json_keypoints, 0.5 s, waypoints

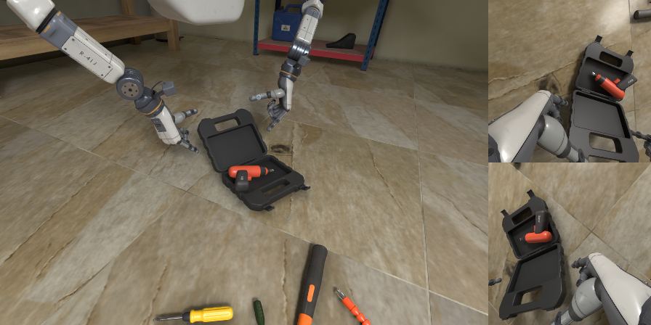R 147 -124 128, -24 88 -41, 42 -29 -86, 72, tips 15 -12 123, 15 105 124, 6 44 75, -10 40 66, -22 39 59. L 191 100 142, -36 -79 -49, -46 -31 83, 71, tips 15 12 123, 15 -104 124, 6 -44 74, -10 -40 66, -21 -39 60. Camera 762 -429 490, -64 51 -57, 61 79 2
{"right": {"points": [176.1, -229.6, 177.9, 127.6, -111.1, 167.8, 166.4, -137.5, 88.9], "thumb": [14.7, -12.5, 122.9], "index": [15.4, 105.1, 123.9], "middle": [6.0, 43.6, 74.7], "ring": [-9.9, 40.1, 66.4], "little": [-21.7, 38.7, 59.3]}, "left": {"points": [233.4, 195.2, 201.6, 169.7, 86.0, 180.0, 211.6, 114.0, 104.8], "thumb": [15.2, 11.9, 123.1], "index": [15.4, -103.5, 124.5], "middle": [6.0, -43.8, 73.9], "ring": [-9.8, -40.0, 66.0], "little": [-21.4, -39.1, 59.7]}}

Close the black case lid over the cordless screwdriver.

{"right": {"points": [135.0, -211.4, 199.8, 91.3, -91.6, 183.8, 129.0, -123.4, 106.4], "thumb": [14.6, -12.5, 123.2], "index": [15.7, 104.9, 124.4], "middle": [5.8, 43.4, 74.4], "ring": [-10.2, 40.3, 66.2], "little": [-21.5, 38.8, 59.3]}, "left": {"points": [191.4, 205.1, 203.2, 120.1, 100.1, 184.9, 164.8, 122.2, 109.1], "thumb": [14.9, 11.9, 123.1], "index": [15.2, -104.8, 124.1], "middle": [6.0, -43.8, 74.0], "ring": [-9.8, -40.0, 65.5], "little": [-21.2, -39.1, 59.4]}}
